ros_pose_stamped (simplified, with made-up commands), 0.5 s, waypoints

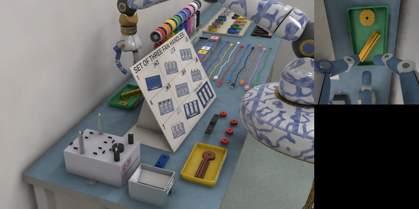R 681 -80 123, -1 -1 -100, 84 -54 -1, 27, tips 0 -22 146, 19 11 146, -19 11 146. Base. Camera 71 1105 714, 34 -80 -49, -92 -39 0
pose: {position: {x: 0.6806, y: -0.0796, z: 0.1230}, orientation: {x: -0.877, y: -0.481, z: 0.006, w: 0.000}}
gripper: {position: 0.0274}
thumb: {thumb_x: 0.0000, thumb_y: -0.0217, thumb_z: 0.1463}
index: {index_x: 0.0187, index_y: 0.0105, index_z: 0.1465}
middle: {middle_x: -0.0188, middle_y: 0.0112, middle_z: 0.1462}
base: {forward: 0.0000, left: 0.0000, turn_left: 0.000}

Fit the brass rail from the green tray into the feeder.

pose: {position: {x: 0.6797, y: -0.0795, z: 0.0645}, orientation: {x: -0.878, y: -0.478, z: 0.005, w: -0.003}}
gripper: {position: 0.0266}
thumb: {thumb_x: 0.0000, thumb_y: -0.0212, thumb_z: 0.1463}
index: {index_x: 0.0184, index_y: 0.0105, index_z: 0.1462}
middle: {middle_x: -0.0190, middle_y: 0.0111, middle_z: 0.1461}
base: {forward: 0.0000, left: 0.0001, turn_left: 0.000}
